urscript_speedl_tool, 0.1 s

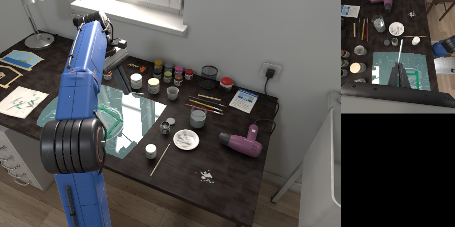R -152 700 784, 34 92 -18, -55 4 -83, 4. Camera 881, 2 73 69, 100 -3 0

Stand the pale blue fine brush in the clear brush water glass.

speedl(in_tool([0.203, -0.111, 0.041, 0.09, 0.49, -0.14]), a=5)
rq_move(255)
